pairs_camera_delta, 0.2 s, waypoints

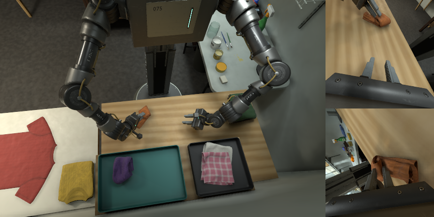R -126 44 1054, 45 -38 81, -38 74 56, 17. L 135 65 1009, -69 6 72, 32 -87 37, 30. Base. Camera 1831, 5 -38 -92

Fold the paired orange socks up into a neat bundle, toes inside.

R: position x=-1 y=+1 z=-3 | L: position x=+0 y=+0 z=+0 | base forward=+0 left=+0 turn_left=+0.0
